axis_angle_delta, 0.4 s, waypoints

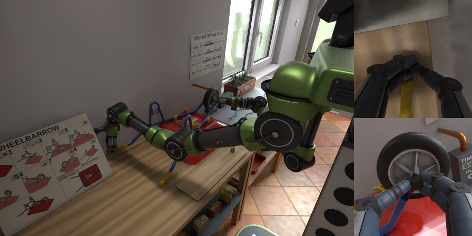R 574 -279 179, 98 -3 -20, -10 -94 -33, 11, tips 0 -11 143, 12 17 147, -12 16 147. L 805 329 38, -2 23 -97, 96 -26 -8, 0, tips 0 4 144, 12 -2 146, -12 -2 146. Base. Camera -49 811 730, 57 -67 -48, -76 -66 1

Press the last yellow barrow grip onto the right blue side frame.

right position: 0.1 0.6 -0.1; rotation: 0.54 -0.08 0.84 0.9; gripper: 0.0; thumb: 0.0 2.7 -1.7; index: 0.0 -2.5 -1.0; middle: 0.0 -2.9 -1.4
left position: -0.3 -1.2 0.0; rotation: -0.78 0.62 0.05 0.3; gripper: 0.1; thumb: 0.0 0.2 0.1; index: 0.0 -0.1 0.0; middle: 0.0 -0.1 0.0
base: 0.0 0.0 0.0
